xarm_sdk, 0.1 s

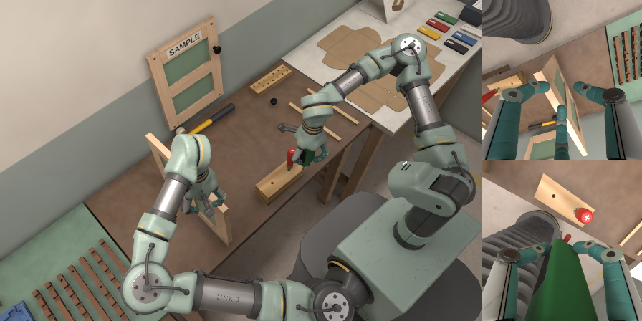R 399 -107 255, -1 0 -100, 5 -100 0, 42, tips 0 -28 145, 26 14 145, -26 15 146. L 436 259 350, 0 0 -100, -20 98 0, 44, tips 0 30 147, 26 -15 147, -26 -15 147. Base. Camera 20 433 1233, 43 -32 -84, -63 -78 -3
right.set_servo_cartesian([399.1, -107.4, 254.6, -179.8, 0.4, 2.6])
right.set_gripper_position(253)
right.move_thumb(0.0, -28.3, 145.3)
right.move_index(25.8, 14.2, 145.5)
right.move_middle(-26.0, 14.7, 145.9)
left.set_servo_cartesian([435.9, 258.6, 350.0, 180.0, -0.1, -168.4])
left.set_gripper_position(262)
left.move_thumb(0.0, 29.8, 146.7)
left.move_index(26.0, -14.9, 146.5)
left.move_middle(-25.9, -15.0, 146.6)
base.move(0.0, 0.0, 0.0)

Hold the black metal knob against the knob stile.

right.set_servo_cartesian([397.8, -105.3, 256.1, -179.8, 0.4, 2.7])
right.set_gripper_position(167)
right.move_thumb(0.0, -8.1, 136.2)
right.move_index(-1.1, 1.9, 131.5)
right.move_middle(2.1, -0.6, 130.6)
left.set_servo_cartesian([434.4, 260.6, 350.2, 180.0, -0.1, -168.4])
left.set_gripper_position(261)
left.move_thumb(0.0, 29.5, 146.0)
left.move_index(26.1, -15.0, 146.6)
left.move_middle(-25.6, -15.0, 146.9)
base.move(5.2, -5.4, -1.1)
